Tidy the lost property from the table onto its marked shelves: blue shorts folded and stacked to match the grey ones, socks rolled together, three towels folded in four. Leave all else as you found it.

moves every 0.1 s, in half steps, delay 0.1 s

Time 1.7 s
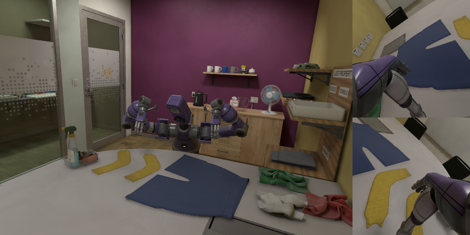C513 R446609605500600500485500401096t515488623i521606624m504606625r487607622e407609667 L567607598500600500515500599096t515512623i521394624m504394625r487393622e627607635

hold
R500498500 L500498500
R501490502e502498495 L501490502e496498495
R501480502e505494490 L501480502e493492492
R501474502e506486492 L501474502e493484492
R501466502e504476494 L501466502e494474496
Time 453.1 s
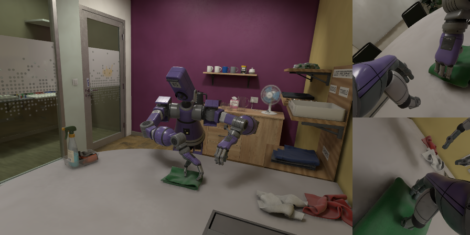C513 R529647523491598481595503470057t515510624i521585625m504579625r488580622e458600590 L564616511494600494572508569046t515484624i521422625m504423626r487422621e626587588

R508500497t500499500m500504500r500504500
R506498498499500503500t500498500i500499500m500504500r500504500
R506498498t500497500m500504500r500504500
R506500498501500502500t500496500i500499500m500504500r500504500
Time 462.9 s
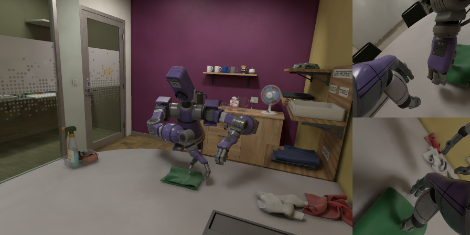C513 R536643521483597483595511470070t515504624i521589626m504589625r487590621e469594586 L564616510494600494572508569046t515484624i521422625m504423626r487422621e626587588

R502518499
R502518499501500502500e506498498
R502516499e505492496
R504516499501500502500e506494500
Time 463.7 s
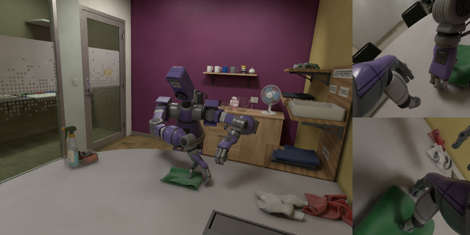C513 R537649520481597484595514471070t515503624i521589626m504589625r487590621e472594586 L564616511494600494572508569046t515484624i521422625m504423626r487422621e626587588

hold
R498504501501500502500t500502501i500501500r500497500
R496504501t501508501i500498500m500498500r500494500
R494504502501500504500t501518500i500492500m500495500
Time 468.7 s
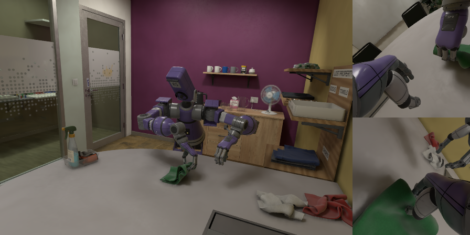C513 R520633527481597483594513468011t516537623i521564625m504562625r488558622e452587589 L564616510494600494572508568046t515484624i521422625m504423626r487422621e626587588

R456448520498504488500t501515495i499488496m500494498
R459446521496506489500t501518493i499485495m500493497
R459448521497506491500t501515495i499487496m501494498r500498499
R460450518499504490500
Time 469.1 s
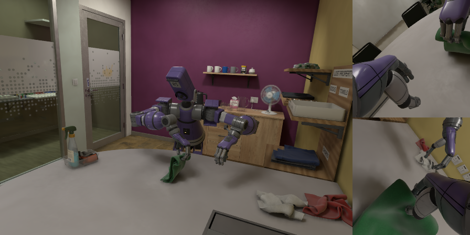C513 R511621532489598481594504465010t516537623i521563626m504561625r488558622e440584594 L564616510494600494572508568046t515484624i521422625m504423626r487422621e626587588

R466446516499504490500
R473446514497506492500e469478520
R477446512497506492500e472474518
R479448512497506492500
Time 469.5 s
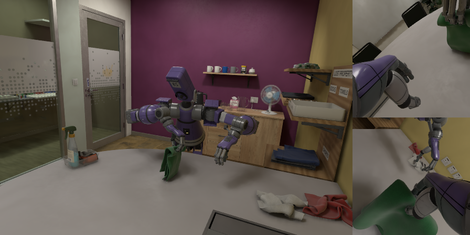C513 R505610535495598479592497461010t516537623i521563626m505561626r487557622e431581599 L564616510494600494572508569046t515484624i521422625m504423626r487422621e626587588

R479446512497506492500
R479450512498506494500
R487468507499504496500
hold
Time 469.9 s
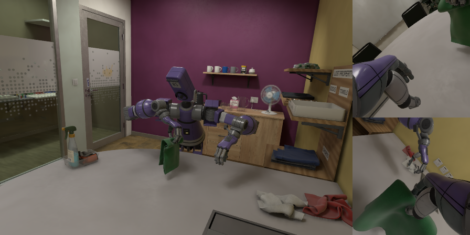C513 R500599538498597477590492457010t515537623i521563626m505562626r487557622e426577603 L564616511494600494572508569046t515484624i521422625m504423626r487422621e626587588

hold
hold
hold
hold
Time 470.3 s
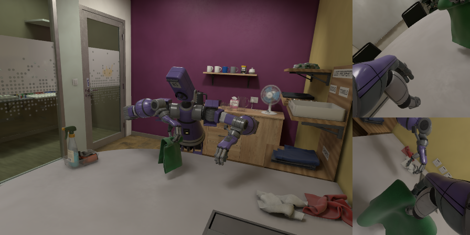C513 R500599538499597477590491457010t515537623i521563626m505562626r487557622e426576603 L564616510494600494572508569046t515484624i521422625m504423626r487422621e626587588

hold
hold
hold
hold
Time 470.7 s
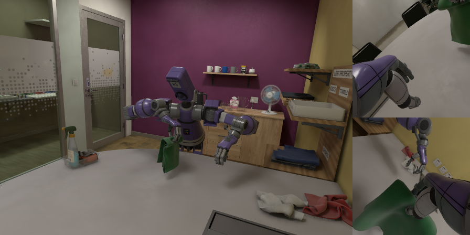C513 R500599538499597477590491457010t515537623i521563626m505562626r487557622e426576603 L564616510494600494572508569046t515484624i521422625m504423626r487422621e626587588

hold
hold
hold
hold
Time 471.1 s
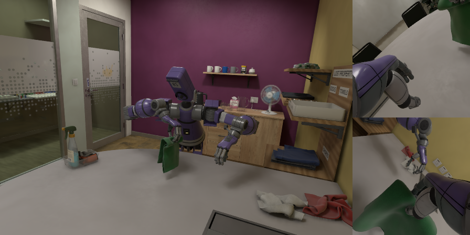C513 R500599538499597477590491457010t515537623i521563626m505562626r487557622e426576603 L564616510494600494572508569046t515484624i521422625m504423626r487422621e626587588

hold
hold
hold
hold
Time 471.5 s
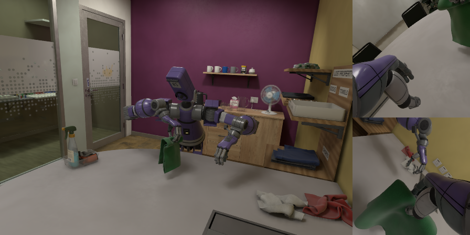C513 R500599538499597477590491457010t515537623i521563626m505562626r487557622e426576603 L564616510494600494572508569046t515484624i521422625m504423626r487422621e626587588

hold
hold
hold
hold
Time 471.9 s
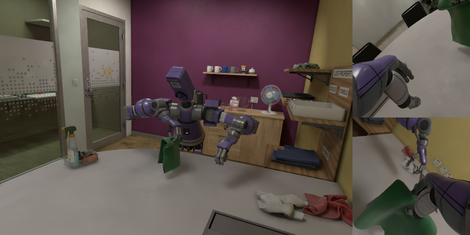C513 R500599538499597477590491457010t515537623i521563626m505562626r487557622e426576603 L564616510494600494572508569046t515484624i521422625m504423626r487422621e626587588

hold
hold
hold
hold
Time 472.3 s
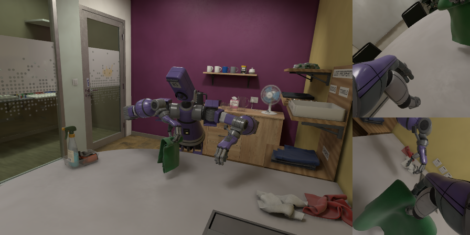C513 R500599538499597477590491457010t515537623i521563626m505562626r487557622e426576603 L564616510494600494572508569046t515484624i521422625m504423626r487422621e626587588

hold
hold
R467486514499504496500 L490488514499498503500
R433472526496506495500 L482474528
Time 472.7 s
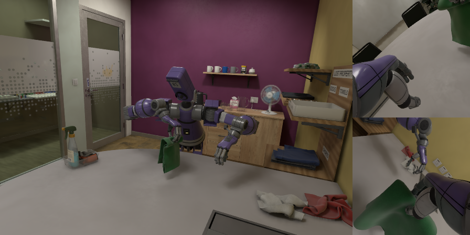C513 R500599538499597477590491457010t515537623i521563626m505562626r487557622e426576603 L564616511494600494572508569046t515484624i521422625m504423626r487422621e626587588

R416466532495508493500t502518493i499486495m500493497 L477466536
R418468533497508492500t502516494i499487496m500494497r500498500e444494564 L477468536498500501500
R421470530498508494500t502519492i499485495m500493497 L480472533499498503500
R420466531496508495500t502518493i499486495 L480468533
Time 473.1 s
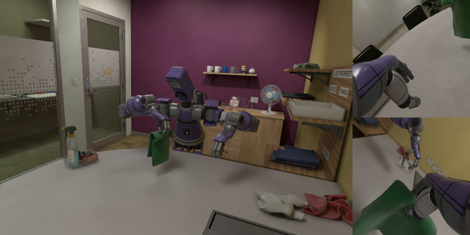C513 R483592545502597474587485452010t515537623i521563626m504561626r487557622e415576615 L559609518493599492571511569046t515484624i521422625m504423626r487422621e628585590

R418468533496508495500t502515495i499488496m500494498 L478468533
R420468531498510494500 L477468531498500501500
R421468530498508494500 L478470533499498503500
R420468531496508495500t503516494i500487496m500493497 L478470533499498503500
